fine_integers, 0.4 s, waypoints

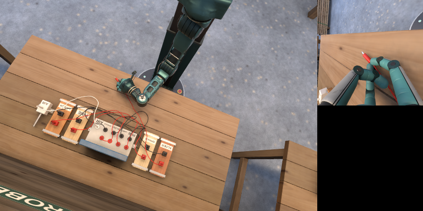R 297 -276 15, -31 -62 -72, 32 65 -69, 15, tips 0 29 106, 8 5 150, -8 5 149. Base. Camera 726 -36 1194, -31 4 -95, -35 92 16
29675,-27567,1528,-6326,-26958,10859,1543,0,2942,10595,814,470,14952,-799,462,14945,0,0,0

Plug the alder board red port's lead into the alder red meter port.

29666,-27631,5940,-8866,-28877,10947,22,0,2950,10586,-295,-35,14343,221,-50,14339,0,0,-11
